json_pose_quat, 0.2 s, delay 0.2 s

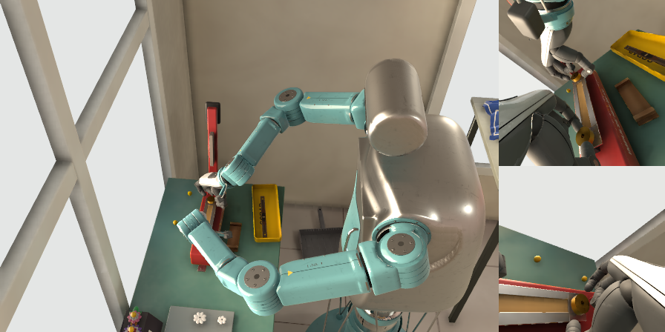R 545 -173 873, 0 0 -100, 82 -57 0, 30, tips 16 16 107, 16 78 108, 6 43 74. L 550 -19 874, 0 0 -100, -26 96 0, 10, tips 19 -29 106, 18 -64 108, 6 -45 62. Base. Camera 309 914 2119, 8 -71 -70, -99 -11 0
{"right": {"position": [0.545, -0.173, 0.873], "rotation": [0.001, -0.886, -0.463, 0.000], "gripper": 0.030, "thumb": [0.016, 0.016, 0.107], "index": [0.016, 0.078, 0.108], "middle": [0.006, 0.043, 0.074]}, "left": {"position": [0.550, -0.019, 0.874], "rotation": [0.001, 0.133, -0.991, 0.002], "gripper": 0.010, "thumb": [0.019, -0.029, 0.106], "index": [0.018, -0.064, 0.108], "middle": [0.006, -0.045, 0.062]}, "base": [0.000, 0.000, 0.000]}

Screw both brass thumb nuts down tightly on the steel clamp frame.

{"right": {"position": [0.545, -0.173, 0.876], "rotation": [0.001, -0.859, -0.513, 0.000], "gripper": 0.048, "thumb": [0.017, 0.004, 0.124], "index": [0.015, 0.090, 0.125], "middle": [0.006, 0.043, 0.073]}, "left": {"position": [0.549, -0.019, 0.874], "rotation": [0.000, 0.130, -0.991, 0.000], "gripper": 0.000, "thumb": [0.017, -0.040, 0.101], "index": [0.020, -0.050, 0.101]}}
